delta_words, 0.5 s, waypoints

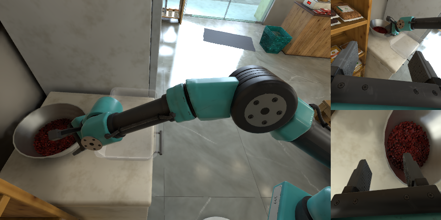R -256 531 283, -66 74 -10, -60 -44 67, 60. L -9 273 -127, -61 16 78, 78 -8 62, 94. Camera 656, 8 76 65, 99 -10 0

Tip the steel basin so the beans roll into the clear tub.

R left 42 down 59 near 6 tipaway 0 L right 0
